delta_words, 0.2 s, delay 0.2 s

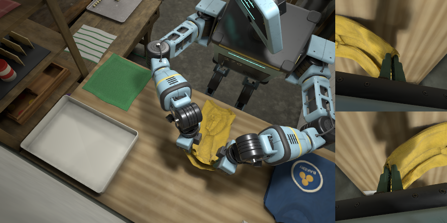R 121 829 269, 13 97 -21, 46 13 88, 4. L 226 830 209, -24 97 0, -47 -12 -88, 4. Base. Camera 991, 4 89 46, 100 -4 0

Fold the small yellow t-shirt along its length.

R right 5 up 35 away 12 tipnear 5 tipleft 2 close 1 L right 5 up 35 away 11 tipnear 5 tipleft 3 close 1 B500500500
